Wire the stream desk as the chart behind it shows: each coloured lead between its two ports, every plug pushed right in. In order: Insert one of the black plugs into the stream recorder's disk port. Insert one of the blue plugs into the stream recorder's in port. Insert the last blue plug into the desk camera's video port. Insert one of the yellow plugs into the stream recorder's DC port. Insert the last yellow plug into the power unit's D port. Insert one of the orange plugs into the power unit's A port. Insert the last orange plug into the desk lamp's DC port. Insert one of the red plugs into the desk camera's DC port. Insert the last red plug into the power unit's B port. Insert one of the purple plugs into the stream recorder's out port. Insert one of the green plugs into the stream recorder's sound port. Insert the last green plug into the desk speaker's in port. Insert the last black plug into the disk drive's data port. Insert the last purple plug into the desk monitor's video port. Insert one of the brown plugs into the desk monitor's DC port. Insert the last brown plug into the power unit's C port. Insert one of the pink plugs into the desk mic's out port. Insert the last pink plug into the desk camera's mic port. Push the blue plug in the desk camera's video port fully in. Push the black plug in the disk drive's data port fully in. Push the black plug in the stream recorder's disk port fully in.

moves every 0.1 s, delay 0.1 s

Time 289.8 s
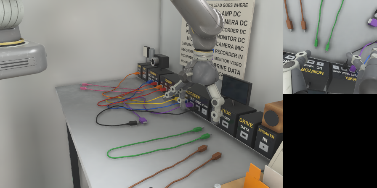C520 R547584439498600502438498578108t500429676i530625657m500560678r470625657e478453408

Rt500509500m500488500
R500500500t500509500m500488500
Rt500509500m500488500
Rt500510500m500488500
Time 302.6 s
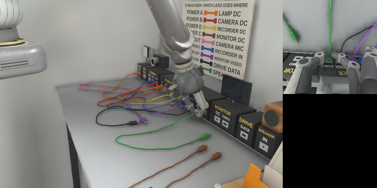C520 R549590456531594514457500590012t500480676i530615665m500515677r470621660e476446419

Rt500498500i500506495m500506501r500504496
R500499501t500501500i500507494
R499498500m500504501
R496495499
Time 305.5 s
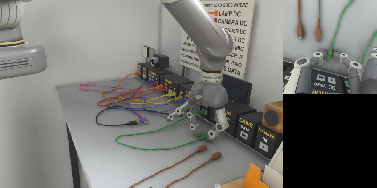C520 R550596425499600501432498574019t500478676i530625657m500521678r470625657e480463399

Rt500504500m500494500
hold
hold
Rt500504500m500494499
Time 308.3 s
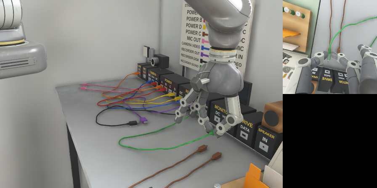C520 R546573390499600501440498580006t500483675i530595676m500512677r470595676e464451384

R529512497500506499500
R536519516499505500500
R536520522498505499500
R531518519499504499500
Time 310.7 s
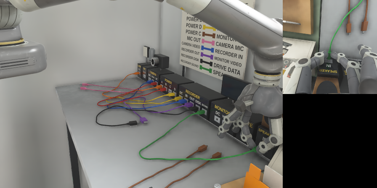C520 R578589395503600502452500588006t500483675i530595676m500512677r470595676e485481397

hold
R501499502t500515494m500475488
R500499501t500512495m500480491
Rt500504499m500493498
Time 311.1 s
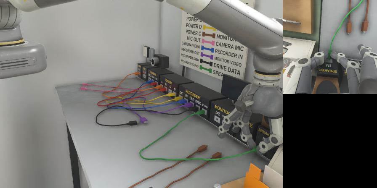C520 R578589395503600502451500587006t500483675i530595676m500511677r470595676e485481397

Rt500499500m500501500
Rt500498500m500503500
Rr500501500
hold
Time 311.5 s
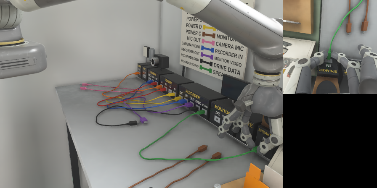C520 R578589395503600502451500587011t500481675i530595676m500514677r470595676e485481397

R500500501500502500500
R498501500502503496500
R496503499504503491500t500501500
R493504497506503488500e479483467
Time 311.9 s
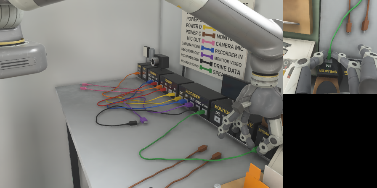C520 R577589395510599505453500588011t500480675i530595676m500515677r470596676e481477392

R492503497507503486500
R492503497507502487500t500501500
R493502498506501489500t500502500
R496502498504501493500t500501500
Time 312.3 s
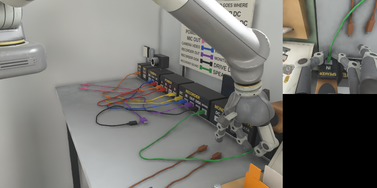C520 R574591394527596512456501590011t500481675i530595676m500515677r470596676e474472381

R499500499t500499500i500511494m500502500r500511494
Ri500517491m500503500r500517490
Rt500502501i500529481m500498501r500528481
Rt500503501r500521485
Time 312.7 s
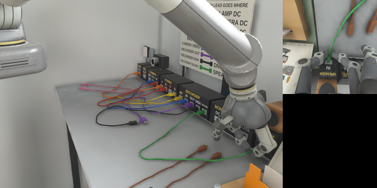C520 R574591394531594515457500590012t500481675i530607670m500517677r470607670e471471377

hold
Rt500505500m500495500
Rt500505500m500495500
Rt500501500m500498500
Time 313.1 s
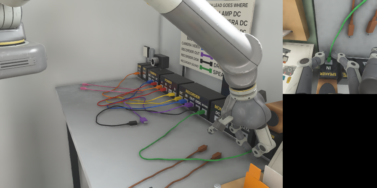C520 R574591394531594515457500590005t500485676i530625657m500513679r470624657e470471377

Rt500507498i500499501m500490496r500498502
Rt500513494i500495504m500480490r500493506
Rt500519491i500492507m500472485
R501499501i500492507m500473486r500492506
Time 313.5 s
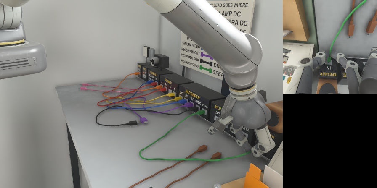C520 R574591394531594515457500590001t500487676i530621661m500511678r470619661e470471377

R502498502t500519491i500492506m500471485r500492506
R503498502i500492506r500492506
R505499503i500493505r500492505
R506500504i500492505r500492505
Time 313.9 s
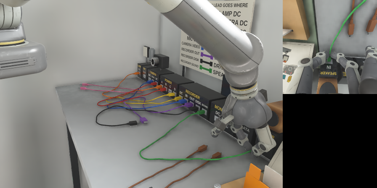C520 R575590394531594514457500590000t500487676i530612668m500510678r470611668e471472378

R507499504r500492505
R508499505i500495503r500492505
R509499506i500494503r500492504
R509500506
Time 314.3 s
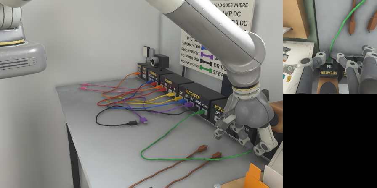C520 R576590395530594514457500590000t500487676i530605672m500510678r470601674e472473379

R508500505
Ri500495502r500496502
hold
Ri500495502r500496502
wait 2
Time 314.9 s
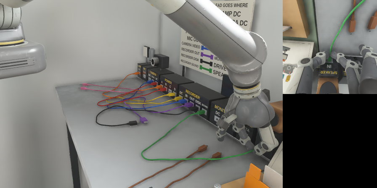C520 R576590395530594514457500590000t500487675i530597675m500511678r470597676e472473379

R504500503
R501500502m500472485
R500500502t500512494i500507497m500480490r500505497
Rt500501498i500520489m500496497r500517491
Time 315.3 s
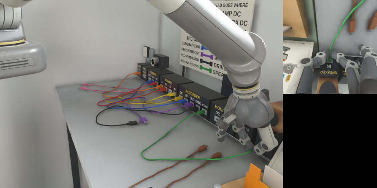C520 R576590395531594514457500590000t500487676i530597675m500510678r470596676e472472378

Rt500493500i500522487m500507500r500523486
Rt500492500i500520486m500509500r500521486
Rt500492501i500512491m500510501r500515488
Rt500493501i500508493m500505501
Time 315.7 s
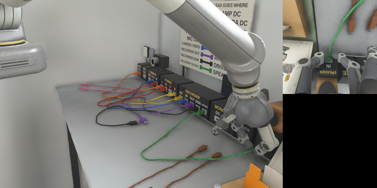C520 R576590395531594515457500590012t500481675i530619662m500516677r470618663e472472379

Rt500498500
Ri500502498
R499498499t500502500i500504497m500499500
R496495498
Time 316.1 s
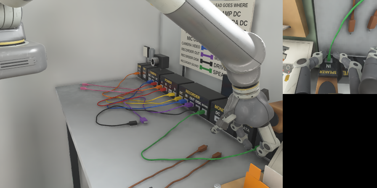C520 R576590395531594515457500590019t500477676i530622660m500520678r470624657e472472379

R491491496t500501500i500502498
R487488494
R480486493500500501500
R474485494499500504500t500496500m500504500
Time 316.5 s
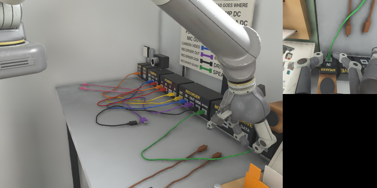C520 R570585393531594514457500590017t500479676i530625657m500519678r470625657e467465376

R471483505495500514500t500490500m500510500
R473482516491499522500t500496500m500504500
R481485519491499521500t500490500m500510500
R488490513493500516500t500492500m500508500
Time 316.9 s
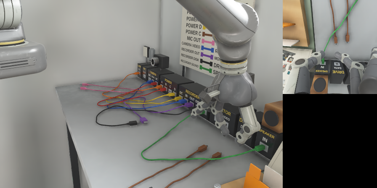C520 R558578397507600505456499590030t500472676i530625657m500526678r470625657e470457387

R494495505
R498499502499500503500
Rm500501500
hold
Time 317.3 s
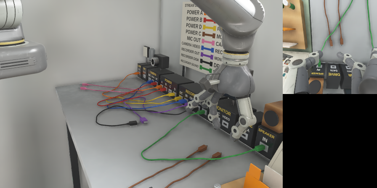C520 R556577398500600502456498590045t500465676i530625657m500533678r470625657e472457390

hold
hold
Rt500497501m500503501
Rt500483505m500517504
Rt500462505m500536504
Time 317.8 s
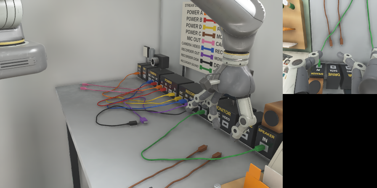C520 R556577398499600502456498590052t500462677i530625657m500537680r470625657e472457391

Rt500449500m500549500
Rt500457496m500538497
Rm500526495
Rt500487496
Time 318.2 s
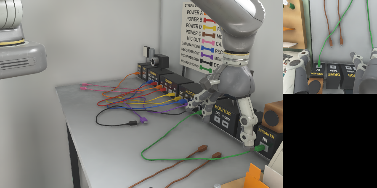C520 R556577398499600502456498590148t500413678i530625657m500585680r470625657e472457391

Rt500493497
hold
R498500502t500506499m500492500
R496500504500501500500t500511500m500488500
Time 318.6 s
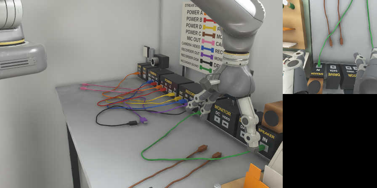C520 R556577398499600502456498590152t500409676i530625657m500589678r470625657e472457391

R491501508t500512500m500489500
R485502512500501499500t500510499m500490499
R481502515501501499500t500508499m500490499
R479502517501501499500t500507500m500489500
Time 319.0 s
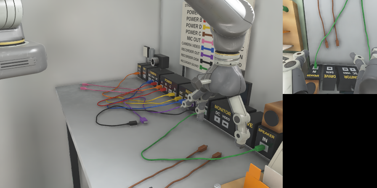C520 R551578403500600502458499591130t500422676i530625657m500575678r470625657e471454391

R477503518501502499500t500506500m500488500e490487499
R475504519t500507500m500488500
R474503520501501499500t500507500m500488500
R473503523501502499500t500508500m500488500
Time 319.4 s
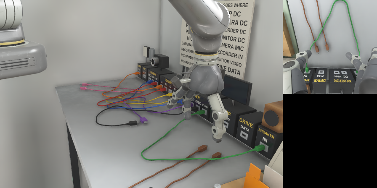C520 R541579411502600503460498592109t500429676i530625657m500561678r470625657e466447391

R470504525501502499500t500508500m500488500
R469505525501502499500t500509500m500488496
R467505526501502499500t500509500m500488491
R465505527501502499500t500510500m500487485
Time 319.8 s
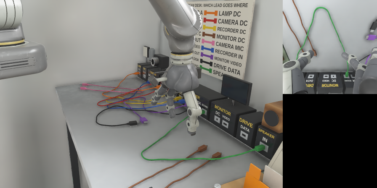C520 R528581422505600504463498593085t500437676i530625657m500546676r470625657e463440396

R464505529501502499500t500510500m500488486
R463505530502502499500t500510500m500489491
R462506530502502498500t500510495m500490496
R463505530501502498500t500512489m500491498
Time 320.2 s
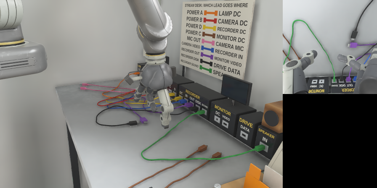C520 R509584437508600506467497594057t500450676i530625657m500530661r470625657e459431407

R463505530501502499500t500512485m500494499
R464506530501502499500t500512485m500496499e498489538
R470507524501502499500t500510490m500498500e499493536
R481508515t500508495e502498529
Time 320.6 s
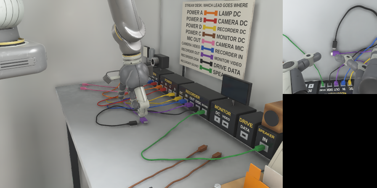C520 R494587449510599507470497595035t500465659i530625657m500524660r470625657e458426425

R491507507t500506499e503501518
R497504502500500500500t500505501e502501507
Rt500506501
Rt500504500i500499501m500497499r500499501
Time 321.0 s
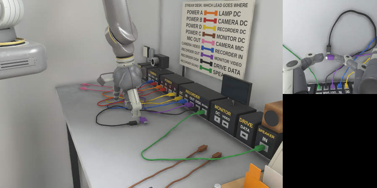C520 R492589451511599507470497595029t500471657i530625657m500523660r470625657e459426430

Rt500503500i500500499m500499500r500500499
R500503500i500499501m500497499r500499501
R499508499500498500500i500501499m500501500r500501499
R497513499500496500500
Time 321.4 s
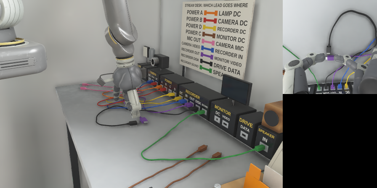C520 R491590451511599507469497595024t500474658i530624657m500521660r470624657e459426430

R496518499500496500500
R497519498500496500500
R498517499
R499513499
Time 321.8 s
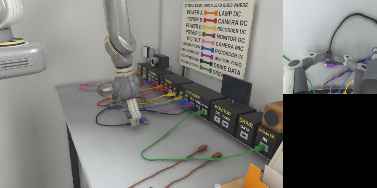C520 R490598450510599508464496593025t500474658i530625657m500522660r470625657e465431438

R500509500
R500505500
hold
hold
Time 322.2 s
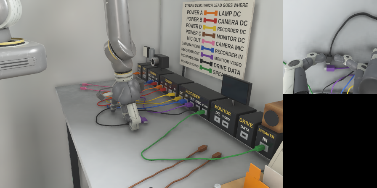C520 R490601450510599508464497593024t500475657i530625657m500523660r470625657e467435444

Rt500499502m500501501
hold
Rt500504502m500496501
Rt500504501
Rm500495500
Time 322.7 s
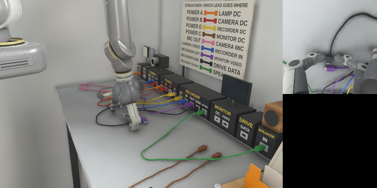C520 R490601450510599507464497593023t500476657i530625657m500522660r470625657e467434444

Rt500503501m500495500
Rt500503501m500495500
Rt500498501m500499500
Rt500501499i500497503m500495497r500497503
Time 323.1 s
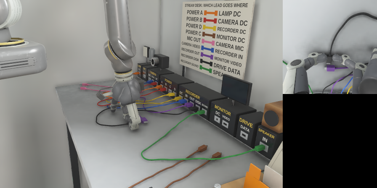C520 R490601450510599507464497593014t500480658i530625657m500517660r470625657e467434444

Rt500505496i500493506m500489493r500493506
Rt500508495m500484491
Rt500508496i500492506m500486493r500492506
Rt500509497i500492506m500485493r500492506
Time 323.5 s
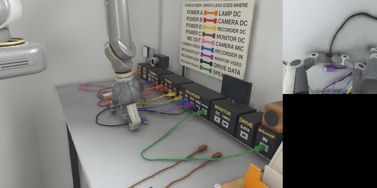C520 R490601450510599508464497593011t500480656i530620661m500515658r470619662e467435445

Rr500492506
Ri500492506m500484492r500492505
Rt500510496r500492505
Ri500492506r500492505
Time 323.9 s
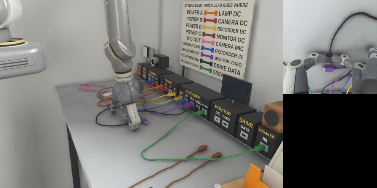C520 R490601451510599509464496593011t500480657i530618663m500515659r470612666e467435443

Rr500492505
hold
R501500499i500492506r500492505
R501499499
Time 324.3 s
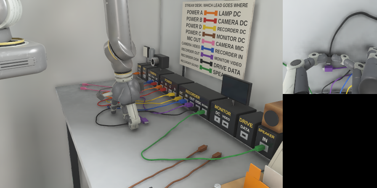C520 R490601451510599509464495593011t500481657i530616664m500515659r470610668e467434442

R501495498i500492505m500483491r500492505
R501490498i500492505r500492505
R501484499i500492505r500492505
R501478501t500510495i500492505r500493504
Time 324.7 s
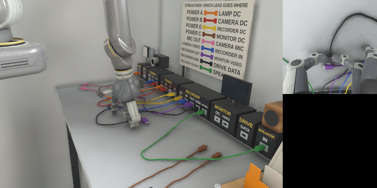C520 R490597450510599508464496593011t500481657i530608669m500515659r470603672e466433440

R506476501i500492505
R513477501500499500500
R519478502e490494467
R526478503500498500500e492498472
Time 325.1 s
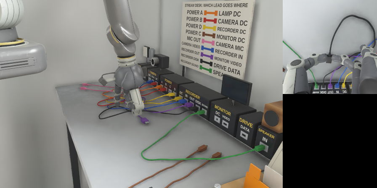C520 R495586451510599507463497593011t500481657i530600674m500515659r470598676e458426422

R533477505500497500500
R538476503500498500500
R541477502501498500500
R544480498501497499500
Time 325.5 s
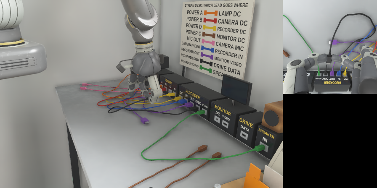C520 R509576452510599507460497591011t500481657i530600675m500515659r470597676e457426414

R547483491500497499500
R545493481500497500500
R543503472500498499500
R538511466500498499500
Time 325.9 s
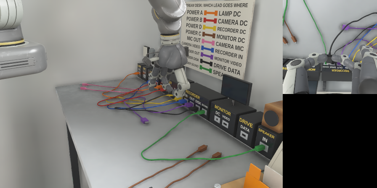C520 R529571446510599508455497589011t500481657i530600675m500515659r470597676e460432406

R533515463500498499500
R530517463500498499500
R529517464
R527516466499499498500e510525483
